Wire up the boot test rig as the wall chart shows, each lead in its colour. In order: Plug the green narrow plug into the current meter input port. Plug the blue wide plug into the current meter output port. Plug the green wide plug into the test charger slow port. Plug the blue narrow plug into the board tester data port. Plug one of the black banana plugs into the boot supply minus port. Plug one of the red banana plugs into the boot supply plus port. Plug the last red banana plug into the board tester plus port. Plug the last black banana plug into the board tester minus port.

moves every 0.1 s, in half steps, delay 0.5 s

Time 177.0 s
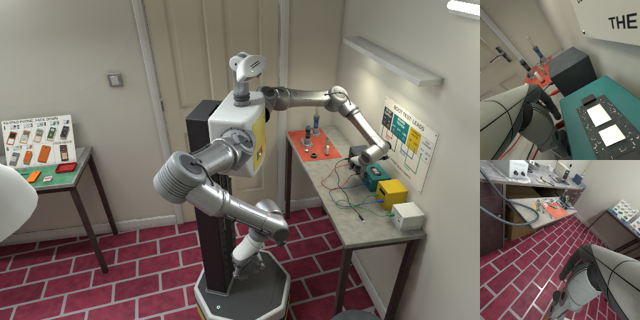C532 R495729436515599504409516462011t517531622i518570624m507547580r489543571e453619423 L642765621505600506524504403010t517468621i518429623m507453575r489457566e608666649

L468480424502548503500m500500501r500500501
L470486418501554502500t500502500
L471488417501556502500t500502500
L473492421501554502500t500501500
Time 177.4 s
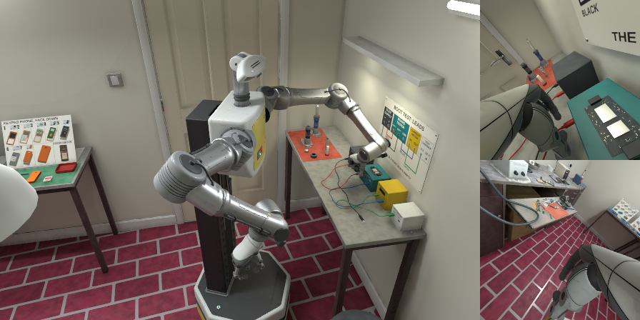C532 R495729436515599504409516462011t517531622i518570624m507547580r489543571e453619423 L640758618506600505517504402010t517468622i518430623m507453580r489457571e608662651

L473498421501554502500
L476506422499554503500
L480510420499554503500
L481518421499554503500
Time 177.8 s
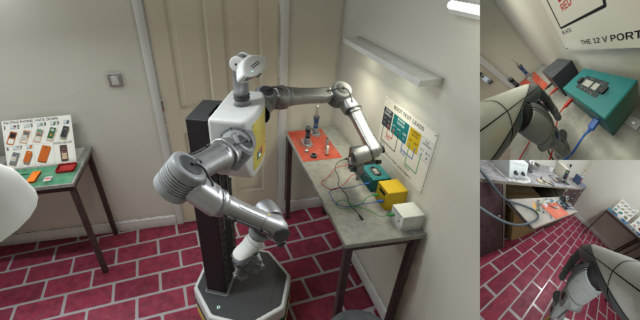C532 R495729436515599504409516462011t517531622i518570624m507547580r489543571e453619423 L634754601506600504481505402009t517467622i518431624m507453580r489457572e610658644

L482524420498554501500
L485528421498554501500
L487530425500554500500
L488532426500552500500
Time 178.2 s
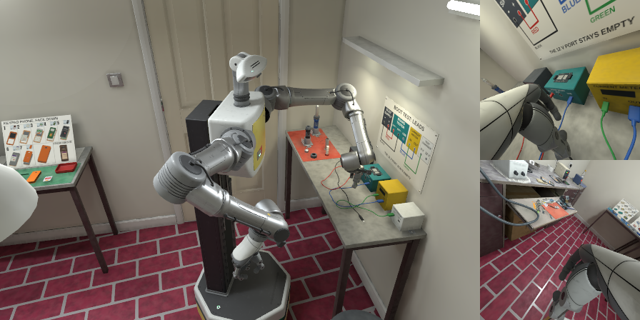C532 R495729436515599504409516462011t517531622i518570624m507547580r489543571e453619423 L629754584506600502444505417010t517468622i518430624m507453580r489457572e613657632

L489530432498548501500
L491524448498538501500
L494516465498526501500
L497508483498514501500
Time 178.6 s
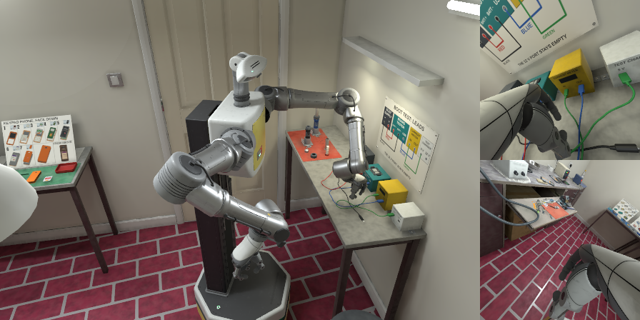C532 R495729436515599504409516462011t517531622i518570624m507547580r489543571e453619423 L626760567505600501417504445010t517468622i518430624m507453580r489457572e613658621

hold
hold
hold
hold
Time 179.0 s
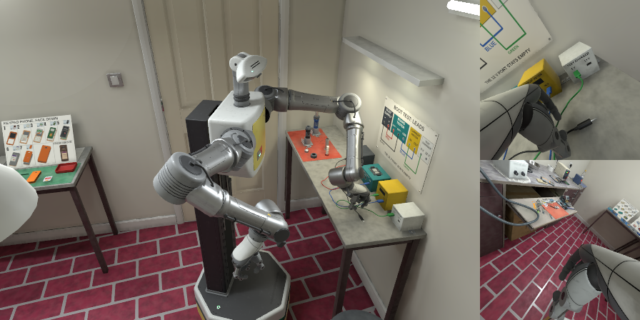C532 R495729436515599504409516462011t517531622i518570624m507547580r489543571e453619423 L623766554504600500404504474010t517468622i518430624m507453580r489457572e613661612

hold
hold
hold
hold
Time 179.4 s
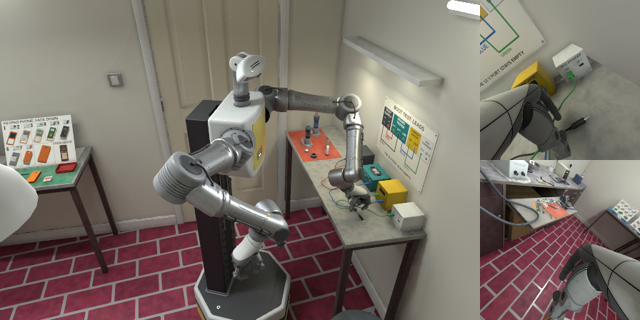C532 R495729436515599504409516462011t517531622i518570624m507547580r489543571e453619423 L623767552504600499403503477010t517468622i518430624m507453580r489457572e613661611

L503506494
L505516484
L504524479499500498500
L504528482
L502526492
L499520498
L499510503
Lt500499501i500501501
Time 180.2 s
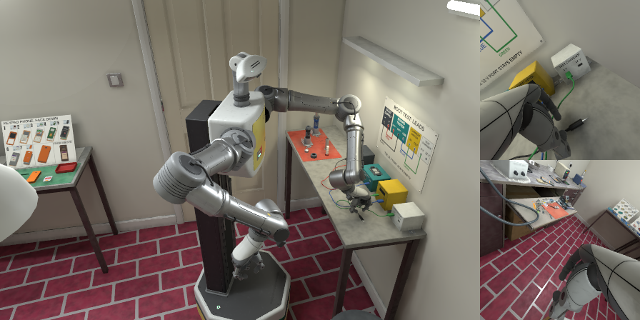C532 R495729436516599504409516462011t517531622i518570624m507547580r489543571e453619423 L624768551504600499403503477010t517468622i518430624m507453580r489457572e612663609

Lt500497501i500504501
hold
Lt501496500i501505500
L497508502t501495500i501505500
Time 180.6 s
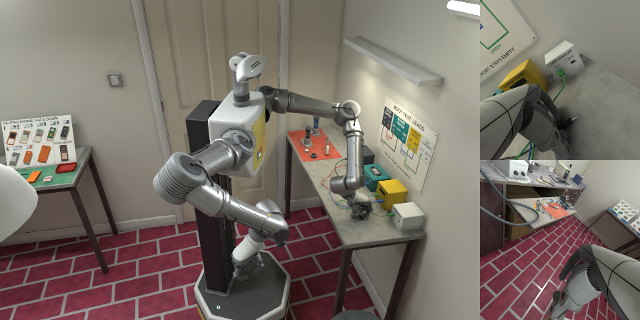C532 R495729436516599504409516462011t517531622i518570624m507547580r489543571e453619423 L625773548504600499403504477010t517468622i518431623m507453580r489457572e611667606

Li501505500
Lt500496500i500505500
Lt500496500
Lt501496500
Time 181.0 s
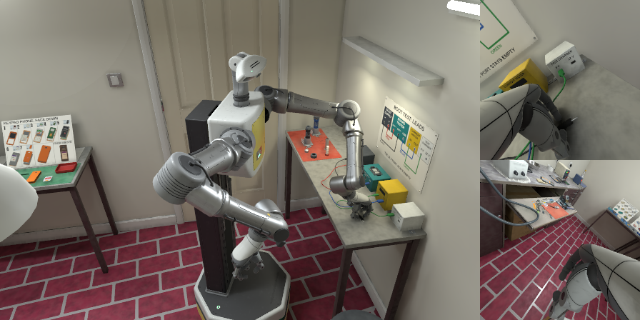C532 R495729436516599504409516462011t517531622i518570624m507547580r489543571e453619423 L625773548505600499403504477008t517466622i518432624m507453580r489457572e611667606

Lt501496500i501505500
Lt501496500
Lt500499500i500501500
Lt500497499i500504499m500500499r500500499
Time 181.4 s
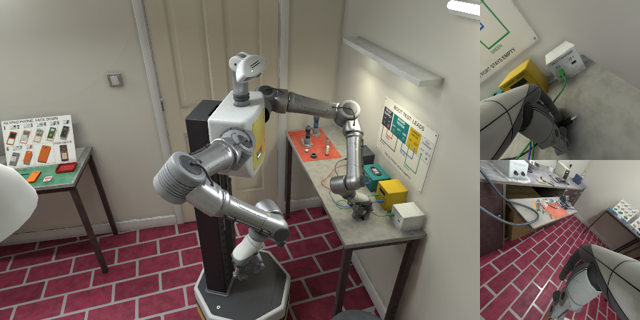C532 R495729436516599504409516462011t517531622i518570624m507547580r489543571e453619423 L626773548505600499403505477002t518462622i519434624m507453580r489457572e611667606

Lt500494497i501507497m500500497r500500497
Lt501493497i502509497m500500496
Lr500500497
Lt500494498i501508498m500500497r500500497
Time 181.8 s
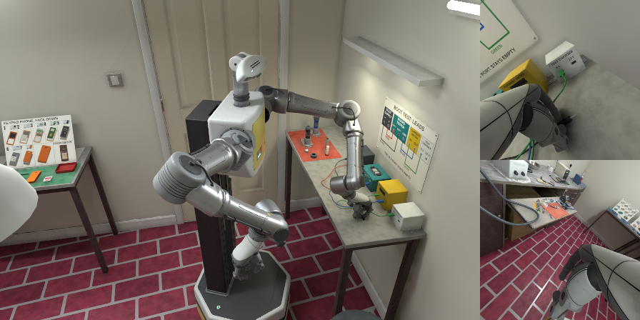C532 R495729436516599504409516462011t517531622i518570624m507547580r489543571e453619423 L626773548505600499403505477000t518458622i519435624m507453580r489457572e611667606

Lt500494498m500500497r500500497
Lt500494498m500500497r500500497
Lt500494498m500500497r500499497
Lt501489496i502513495m500500497r500499497
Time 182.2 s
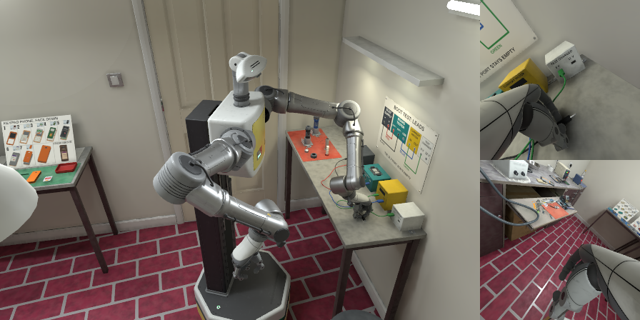C532 R495729436515599504409516462011t517531622i518570624m507547580r489543571e453619423 L626774548505600499403505477000t519457621i519435623m507453577r489457569e611667606

Lt502482492i504519491m500500497
Lt502481491i504520490m500499497r500499498
Lt502482492r500499498
L497500502t502482491m500499498
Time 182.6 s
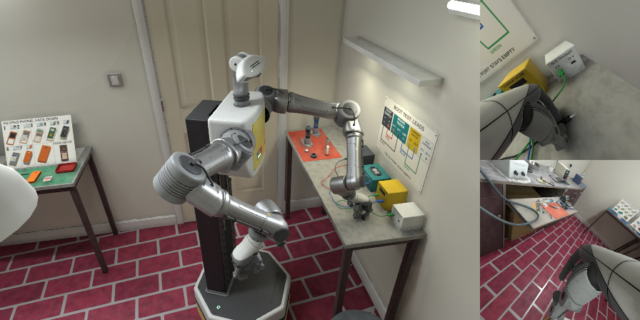C532 R495729436516599504409516462011t517531622i518570624m507547580r489543571e453619423 L625774548505600499403505477000t519457621i519435623m507453574r489457566e611667606

L497490502t502482491r500499499
L496476505500498500500t502482491m500499499r500499499
L497464511500494500500t502481491
L496460525498482501500t502481491
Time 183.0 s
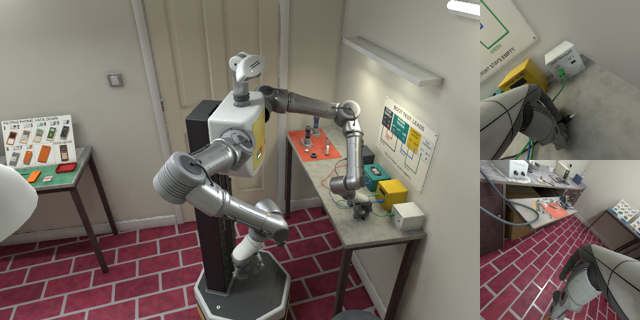C532 R495729436516599504409516462011t517531622i518570624m507547580r489543571e453619423 L625774548505600499403504477000t519456621i519436622m507453570r489456563e611667606

L495460544495468503500t502481491
L497464559493458504500t502481491
L497466568496454505500t502481491
L496468569496452505500t502481491
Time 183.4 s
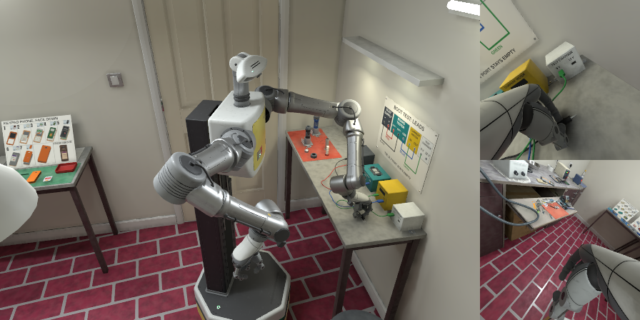C532 R495729436515599504409516462011t517531622i518570624m507547580r489543571e453619423 L625772548505600499403504477000t519456621i519437622m507452568r489454561e612666607

L496470569496450505500t502481491
L497474571494450506500t502481491
L499478572494450506500t502481491
L500486573495450503500t502481491
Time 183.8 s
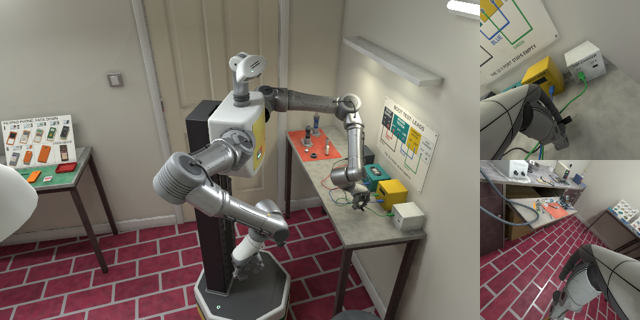C532 R495729436516599504409516462011t517531622i518570624m507547580r489543571e453619423 L625764556504600496410502457000t519456622i519437622m507451568r489454560e613661614

L500492573495450503500t502481491
L502498572496450505500t502481491i504519490
L505506573494450506500t502481491
L506512572493452504500t502480491
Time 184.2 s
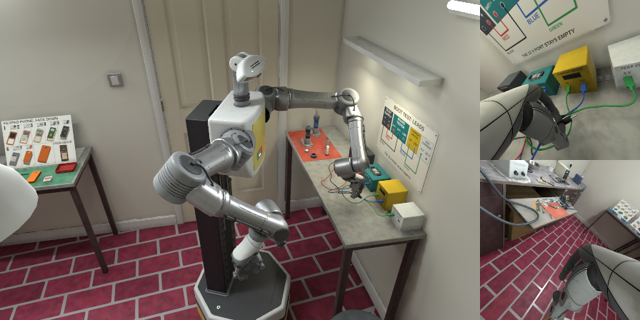C532 R495729436516599504409516462011t517531622i518570624m507547580r489543571e453619423 L624758570502600493430497429000t519456622i519437622m507451568r489454560e613659625

L509516573495452503500t502480491
L510518575496452505500t502480491
L512520574494452506500t502480490
L519520565495458503500t502481490
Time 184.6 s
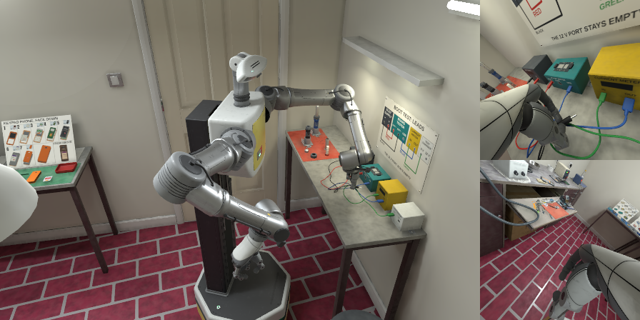C532 R495729436516599504409516462011t517531622i518570624m507547580r489543571e453619423 L624756584503599490460492409000t519456622i519437623m507451568r489454560e612659638

L530520552497468502500t502481490
L538516534498482501500t502481490
L538512518498492501500t502481490
L526504506t502481490
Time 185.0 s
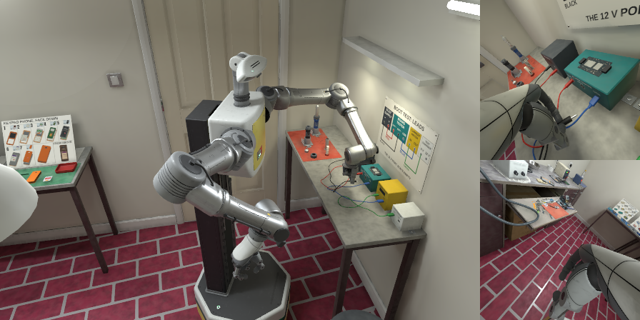C532 R495729436516599504409516462011t517531622i518570624m507547580r489543571e453619423 L626759599504599487495487401000t519456622i519437623m507451568r489454560e608662650

L511500503t502481490
Lt502481490
Lt502481490
Lt502481490
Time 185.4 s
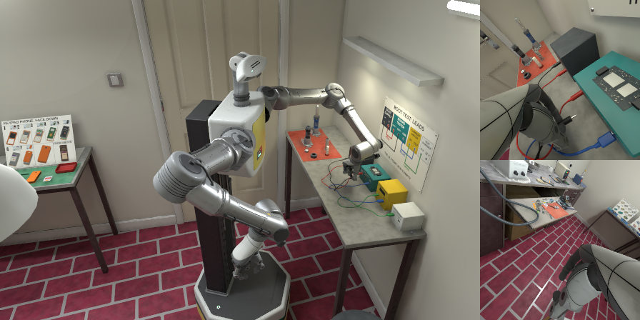C532 R495729436516599504409516462011t517531622i518570624m507547580r489543571e453619423 L632763610505599485519485403000t519456622i519437623m507451568r489454560e605665657

Lt502481490
L500500500t502481490
L502498495t502481490
L502498492t502481490
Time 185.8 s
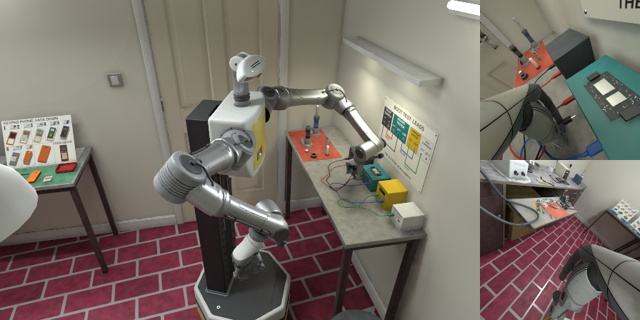C532 R495729436515599504409516462011t517531622i518570624m507547580r489543571e453619423 L636764611505599485520484403000t519456622i519437623m507451568r489454560e605665656

L502498495t502481490
Lt502481490
Lt502481490
Lt502481490
L501498502t502481490
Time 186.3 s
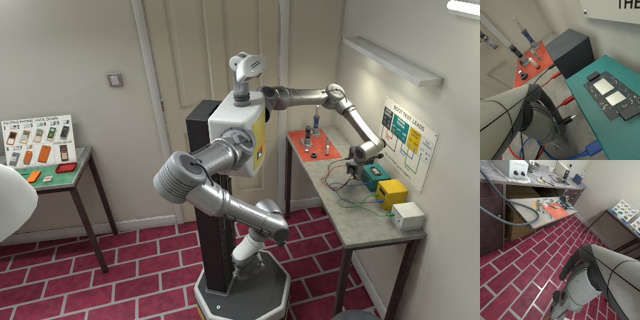C532 R495729436515599504409516462011t517531622i518570624m507547580r489543571e453619423 L636764610505599485519484403000t519456622i519437623m507451568r489454560e606666656

L504498502t502481490
L506498503t502481490
L507498505t502481490
L506498503t502481490
L506498503t502481490
L505500502t502481490
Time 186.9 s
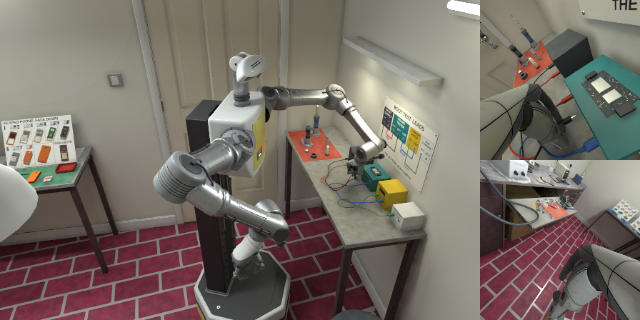C532 R495729436515599504409516462011t517531622i518570624m507547580r489543571e453619423 L637764609505599485519484403000t519456622i519437623m507451568r489454560e606666655

L506500503t502481490
L506498503t502481490
L506498503t502481490
L506500503t502481490
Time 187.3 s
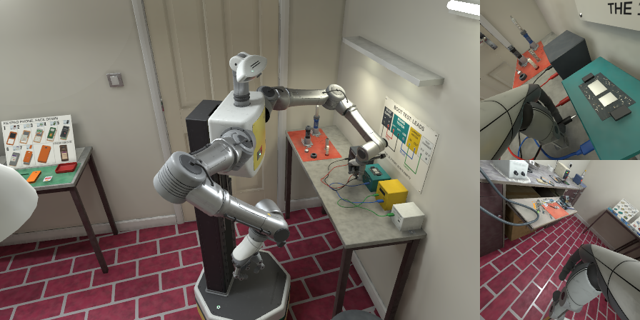C532 R495729436515599504409516462011t517531622i518570624m507547580r489543571e453619423 L638764610505599485519484403000t519456622i519437623m507451568r489454560e606666655

L508500502t502481490
L509500504t502481491
L511500503t502481491
L511500503t502481491i504519489
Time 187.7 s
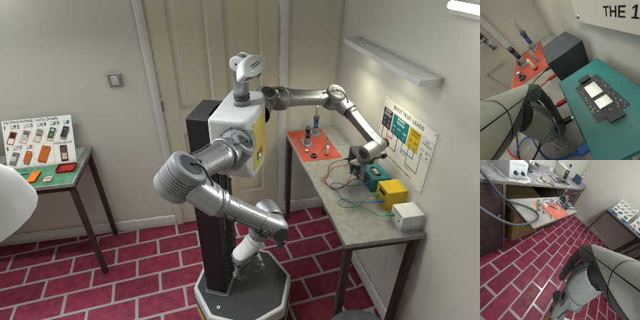C532 R495729436515599504409516462011t517531622i518570624m507547580r489543571e453619423 L640764610505599485519484403000t519456622i519437623m507451568r489454560e606666654

L511500503t502481490
L512500505t502481490
Lt502481490
L512500505t502481491
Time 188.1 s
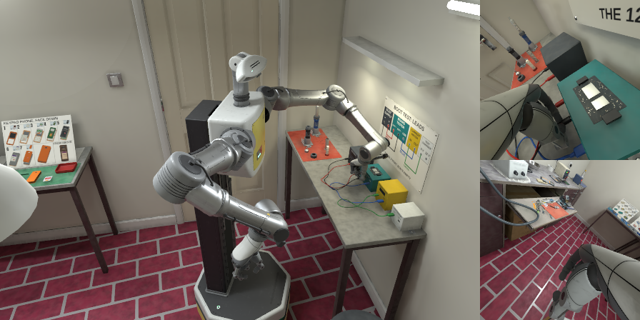C532 R495729436516599504409516462011t517531622i518570624m507547580r489543571e453619423 L641764610505599485519484403000t519456622i519437623m507451568r489454560e606666654

Lt502481491
L513500502t502481491
Lt502481490
L507498501t502481491
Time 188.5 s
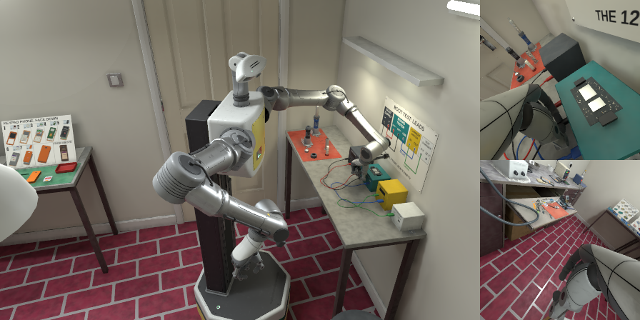C532 R494729436516599504409516462011t517531622i518570624m507547580r489543571e453619423 L642764610505599485519484403000t519456622i519437623m507451568r489454560e606666653

L508498502t502481491
Lt502481491
L509500504t502481490
Lt502481490
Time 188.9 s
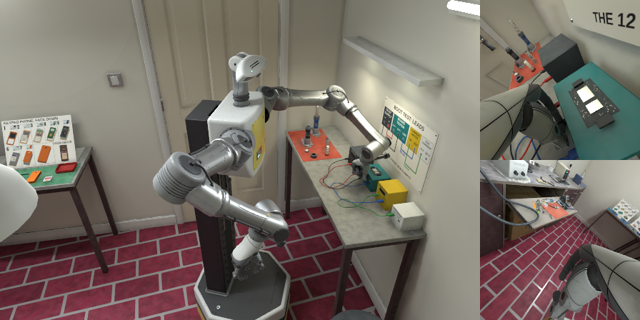C532 R495729436516599504409516462011t517531622i518570624m507547580r489543571e453619423 L643764610505599485520484403000t519456622i519437623m507451568r489454560e607666653

Lt502481490
Lt502481491
L505500502t502481491
L498500501t502481491
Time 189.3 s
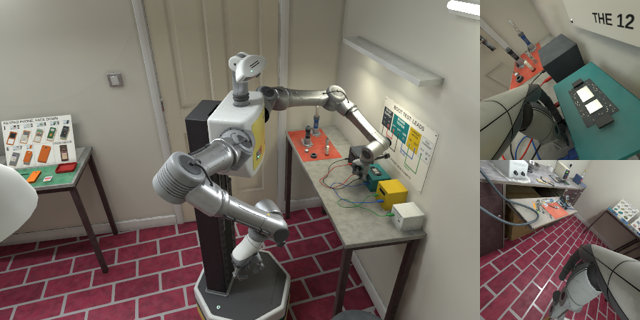C532 R495729436516599504409516462011t517531622i518570624m507547580r489543571e453619423 L643764610505599485520484403000t519456622i519437623m507451568r489454560e607666653

L494500501t502481491
Lt502481491
Lt502481491
Lt502481491
Lt502481491
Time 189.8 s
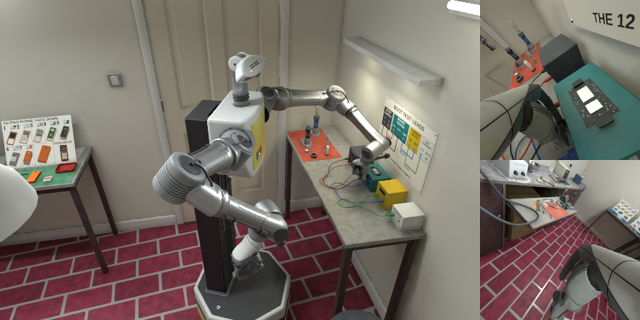C532 R495729436516599504409516462011t517531622i518570624m507547580r489543571e453619423 L643764610505599485520484403000t519456622i519437623m507451568r489454560e607667653

Lt502481491
L501500502t502481491
L504500502t501488495i502512494
Lt500498499i500502499
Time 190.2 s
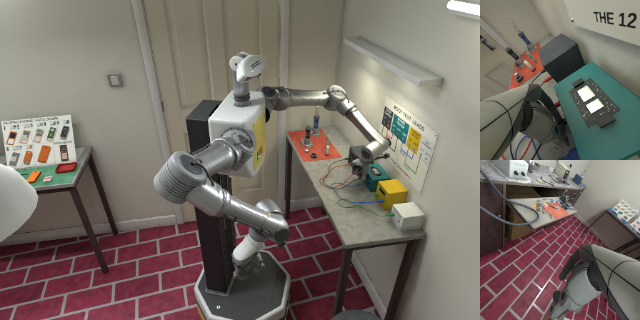C532 R495729436515599504409516462011t517531622i518570624m507547580r489543571e453619423 L643764610505599485519484403000t519456622i519437623m507451568r489454560e607666653

Lt500501500i500499500
hold
Lt500501500
Li500499500
Lt500504500i500496500
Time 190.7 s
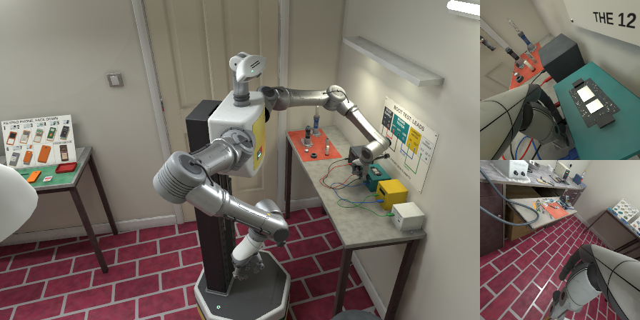C532 R495729436516599504409516462011t517531622i518570624m507547580r489543571e453619423 L643764610505599485519484403000t519457622i519437623m507451568r489454560e607666653

Lt498511500i499492500m500501505r500502504
Lt498511500i499491500m500501506r500501506
Lt499507500i499491500m500500506r500501506
Lt500502500i499491501m500500506r500501506
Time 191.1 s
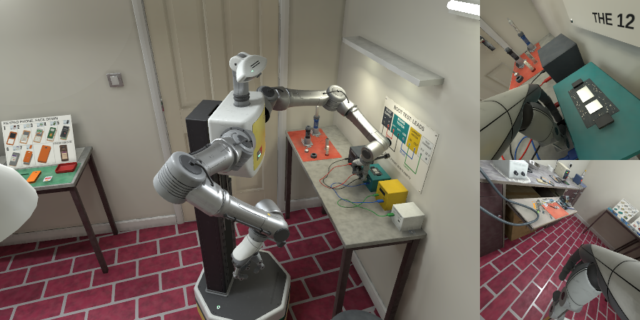C532 R495729436515599504409516462011t517531622i518570624m507547580r489543571e453619423 L644764610505599485520484403000t518459622i519435623m507451568r489454560e606666653

Lm500501506r500501505
L497494506i499492502r500501504
L491480508m500501503
L482462508500500496500i499494502
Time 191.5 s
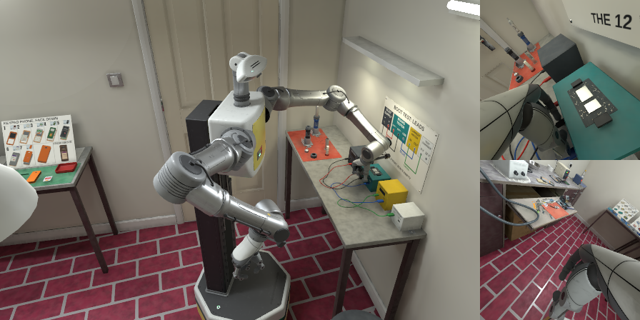C532 R495729436515599504409516462011t517531622i518570624m507547580r489543571e453619423 L644764610505599485519484403011t517469622i518430622m507452573r489455565e607666653

L468442504498500488500i499498501
L466438501498500485500i500505500e494452526
L479462500i501507499e504450500
L493488499i501507499e511452480
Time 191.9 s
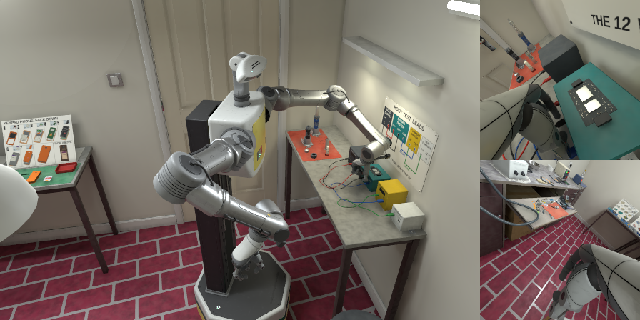C532 R495729436515599504409516462011t517531622i518570624m507547580r489543571e453619423 L644763610505599485519485403013t516469622i518426623m507453579r489456571e607666653

Re505504497 Le514454469
Le513450467
L498500504500500500500t500501500e511452466
L479476507498500488500t499504500i499496500e504438482
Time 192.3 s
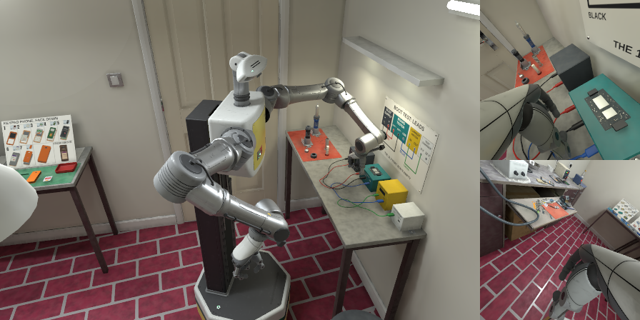C532 R495729436516599504409516462011t517531622i518570624m507547580r489543571e453619423 L638753610513598484518482403014t516469622i517424624m507453580r489457571e605658659

L450442510497500470500t499508500i499493500e489428513
L428428523498500460500t498510500i499490500e478434538
L421432538498500455500t498511502i499489502e473444545
L418442551496500456500t498510505i499489506e470464545
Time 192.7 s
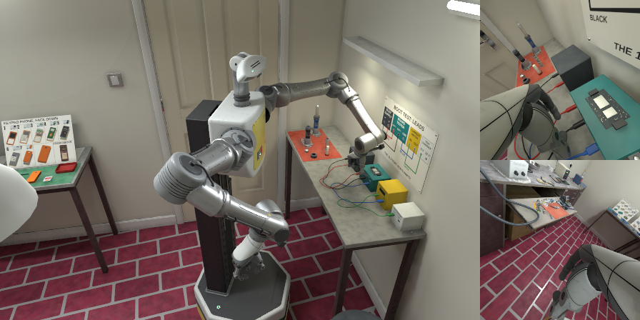C532 R495729436515599504409516462011t517531622i518570624m507547580r489543571e453619423 L638753610513598485518482403012t516469622i518429624m507453580r489457571e607649654

L420448557496500456500t498509504
L425450559497498458500t499505503
L429452557498498460500t499503501
L442462544499498466500
